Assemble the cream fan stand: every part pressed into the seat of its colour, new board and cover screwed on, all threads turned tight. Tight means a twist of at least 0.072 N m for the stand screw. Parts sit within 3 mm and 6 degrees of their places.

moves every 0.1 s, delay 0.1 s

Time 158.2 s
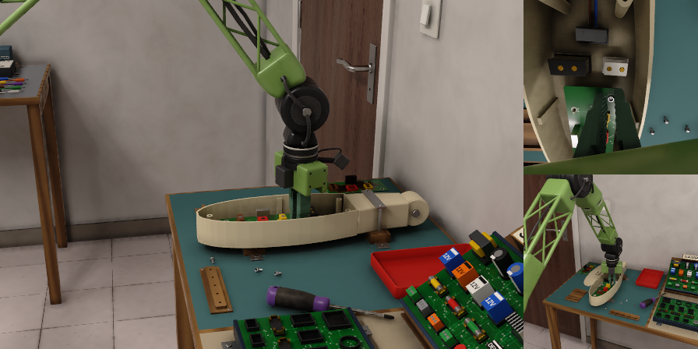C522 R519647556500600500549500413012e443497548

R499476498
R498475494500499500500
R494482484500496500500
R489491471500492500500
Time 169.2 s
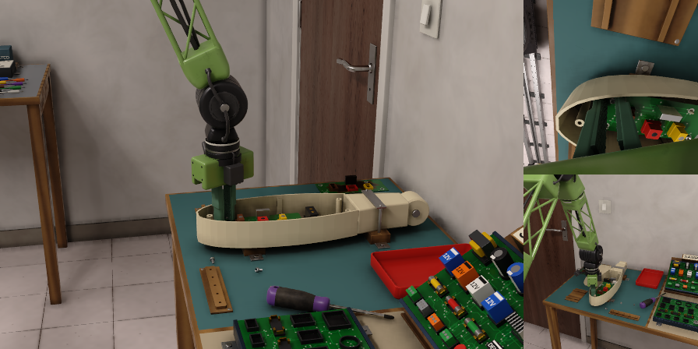C522 R484647561501600500580499560012e428483552

R504500506
R498500508
R494500504
R493500497
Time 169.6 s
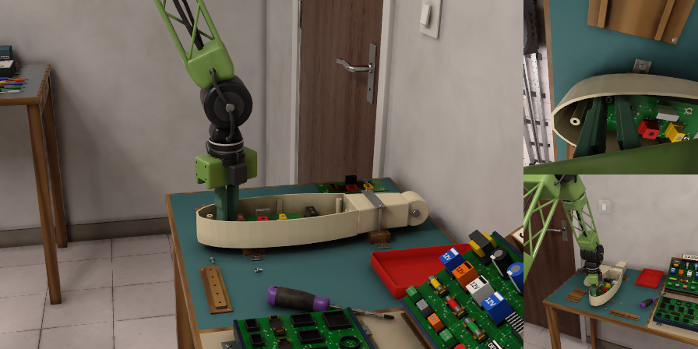C522 R484647562499600500580501560012e429483553

R497500492
R502500492
R506500496
R507500503
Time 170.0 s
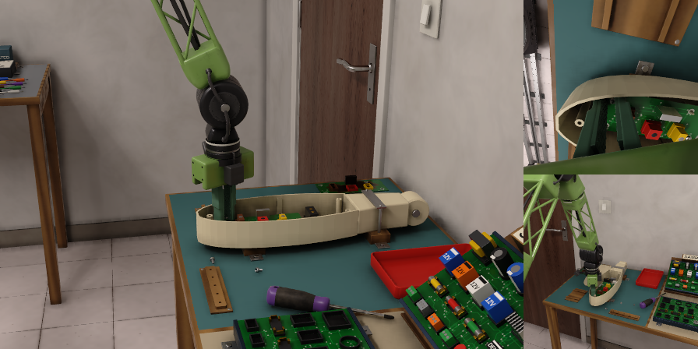C522 R484647561500600500580499560012e429483552

R503500507
R498500508
R494500503
R493500497
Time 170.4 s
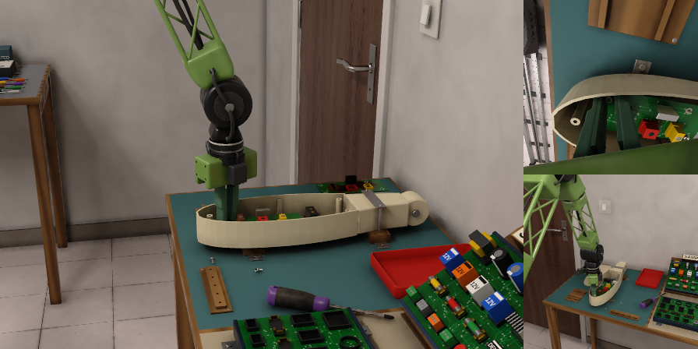C522 R484647562499600500580501560012e429483553

R497500493
R502500492
R506500496
R507500503
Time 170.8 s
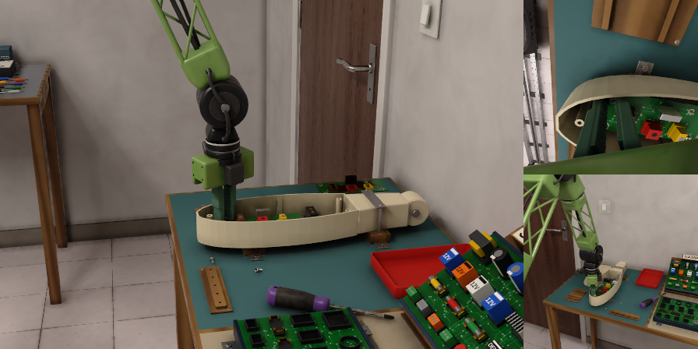C522 R484647561500600500580499560013e428482552

R503500507
R498500508
R494500504
R493500497
